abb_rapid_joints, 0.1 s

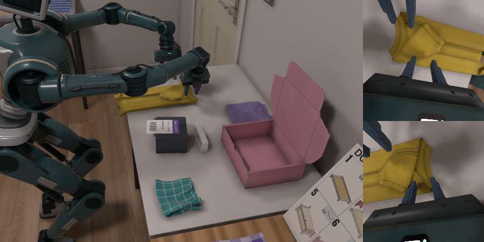R joints 90 6 -92 39 -72 81 -62, 617 -34 40, -4 31 -95, 100 5 -2, 35. L joints 91 27 -89 78 105 -75 -39, 541 57 66, 0 -37 -93, -100 -4 1, 37. Torso joints 250. Base. Camera 271 -1209 830, 20 76 -61, 97 -23 3
T_ROB_R: MoveAbsJ [90.0,6.2,-92.3,38.5,-71.5,80.7,-61.9], vmax, fine, tool0;
T_ROB_R: g_MoveTo 35.2;
T_ROB_L: MoveAbsJ [91.2,27.3,-89.3,77.8,104.9,-74.7,-38.7], vmax, fine, tool0;
T_ROB_L: g_MoveTo 37.4;
Set_torso [250.3];
Set_base [0.0,0.0,0.0];

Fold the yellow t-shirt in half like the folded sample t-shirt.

T_ROB_R: MoveAbsJ [90.0,6.2,-92.3,38.6,-71.6,80.7,-61.7], vmax, fine, tool0;
T_ROB_L: MoveAbsJ [90.6,21.5,-89.9,66.3,105.5,-76.2,-43.9], vmax, fine, tool0;
T_ROB_L: g_MoveTo 36.6;
Set_base [-0.2,0.0,0.0];
